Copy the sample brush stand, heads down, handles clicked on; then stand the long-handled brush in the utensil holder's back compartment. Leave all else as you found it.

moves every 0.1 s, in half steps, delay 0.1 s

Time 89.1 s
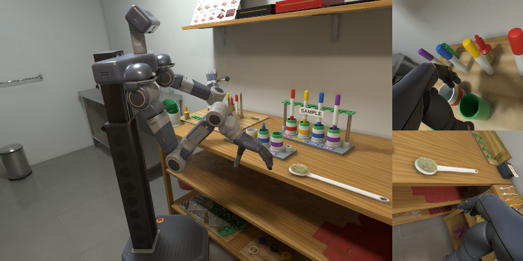C521 R539616459500600500600500491096t515488623i521606624m504606625r487607622l472604602e469619488 L527618702500600500482500402071t515496624i524411625m506410625r490460566l479461560e518585602

L496546499t500498500i500501500m500501500r500500501l501500500
L498534501500500500500t500492500i500505500m500505500r500500499l500500499
L499518498t500501500i500501500m500501500r500500501l500500501
L497504499t500501500
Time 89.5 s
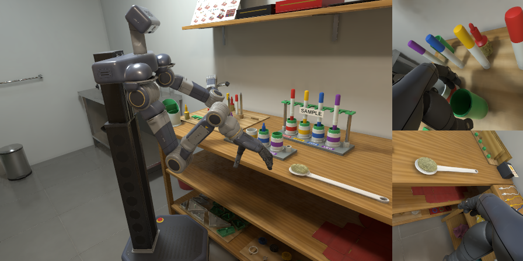C521 R539616459500600500600500491096t515488623i521606624m504606625r487607622l472604602e469619488 L527626702500600499483499402060t515490625i523415625m506414625r490460565l478461559e516589601

hold
hold
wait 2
Lt500492500i500509500m500508500
Lt500489500i500512500m500512500
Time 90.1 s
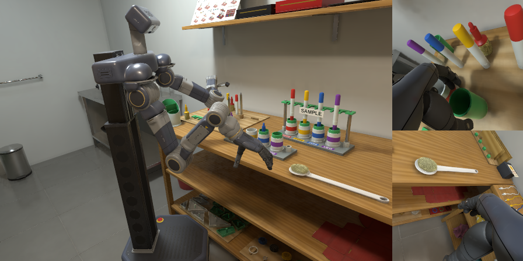C521 R539616459500600500600500491096t515488623i521606624m504606625r487607622l472604602e469619488 L527626702500600499483499402060t515491625i524416625m506415625r490460566l478461560e516589601

Lt500489500i500512500m500512500
Lt500490500i500505500m500505500
Lt500501500i500501500m500500499
Lt501494499i499503499m500502499r500500499l501500499
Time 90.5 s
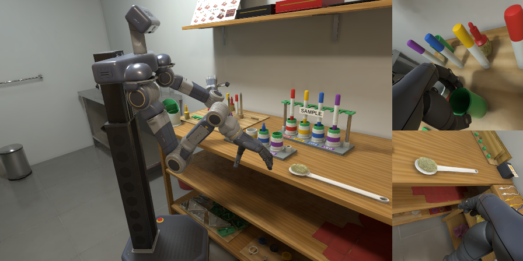C521 R539616459500600500600500491096t515488623i521606624m504606625r487607622l472604602e469619488 L527626702500600499483499402045t515484625i524424626m506424625r490460566l478461560e516589601

Lt501488498i499507499m500506499r500500497l501500497
Lt502482497i499509499m500508499
L499490492t501484497r500500497l501500497
L498470480t501482497i499511498m500509498r500500497l501500497
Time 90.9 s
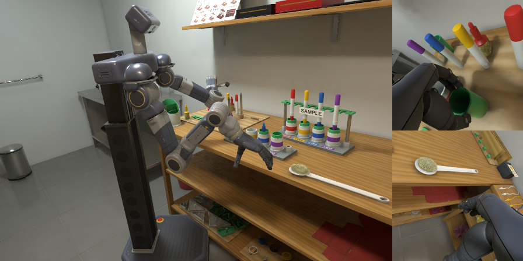C521 R539616459500600500600500491096t515488623i521606624m504606625r487607622l472604602e469619488 L527626701500600499483499402043t515483624i524425626m506425625r490460563l479461557e516589601

L496460455502502499500r500500497e507488462
L497464425500506500500r500500497l500500498
L497470404500510500500r500500497l500500498
L495476399500514500500
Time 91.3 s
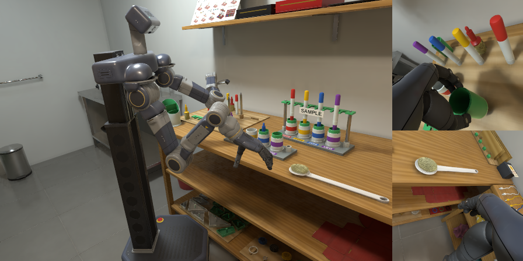C521 R539616459500600500600500491096t515488623i521606624m504606625r487607622l472604602e469620488 L527618687500600500479500402043t515483625i524425625m506426625r490460559l479461554e515588588

L494480397498516501500r500499498l500499498e472510414
L494482397498520501500e467508416
L496482396498522501500e459510419
L500480397498524501500r499499498l500499499e454508422
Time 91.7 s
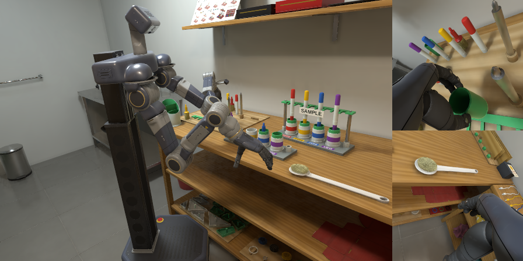C521 R539616459500600500600500491096t515488623i521606624m504606625r487607622l472604602e470620488 L526614664500600500465500406043t515483625i524425625m506426625r491459558l479460552e507591570

L502480396498524501500e446506425
L507482397498522501500e441504429
L514482399498522501500r500498499l500499500e439502434
L520480399498524501500e439498440
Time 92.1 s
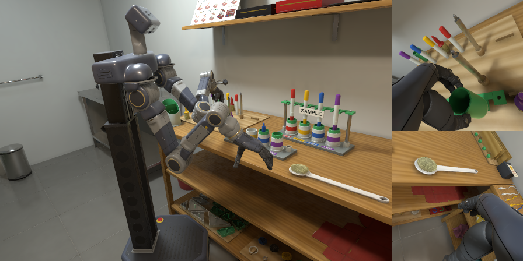C521 R539616458500600500600500491096t515488623i521606624m504606625r487607622l472604602e469620488 L527610642500600500450500414043t515483625i524425625m506426625r490458556l478459551e493592554

L525480402500524500500e439496446
L529480402500522500500
L534480405498522501500
L539480407498522501500
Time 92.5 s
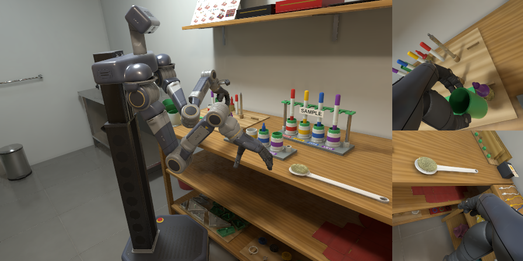C521 R539616458500600500600500491096t515488623i521606624m504606625r487607622l472604602e470620488 L534606620500600500435500424043t515483625i524425625m506426625r490457556l478458551e480592544

L543482411498522501500
L548482413500522500500e476482478
L553480416500522500500
L555480415500524500500
